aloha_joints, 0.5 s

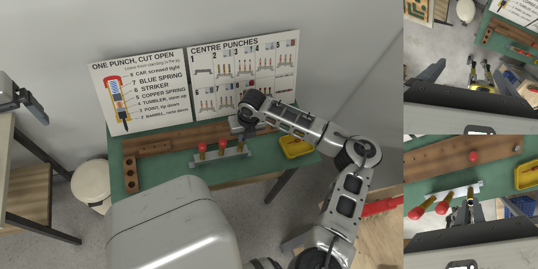R joints 85 53 -89 93 86 -87 -134, 478 -277 158, 0 -1 -100, -11 -99 1, 12. L joints 145 23 -129 50 -45 113 -161, 472 254 540, 0 0 -100, 0 -100 0, 110. Torso joints 467. Base. Camera 102 -10 1024, 44 -14 -89, -31 -95 0
[2.526, 0.400, -2.255, 0.870, -0.783, 1.975, -2.815, 1.00, 1.482, 0.920, -1.558, 1.623, 1.507, -1.517, -2.330, 0.11, 0.467, 0.000, 0.000, 0.000]

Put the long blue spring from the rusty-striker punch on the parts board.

[2.526, 0.398, -2.255, 0.864, -0.783, 1.979, -2.818, 1.00, 1.551, 0.922, -1.567, 1.624, 1.552, -1.561, -2.332, 0.08, 0.466, 0.000, 0.000, 0.000]
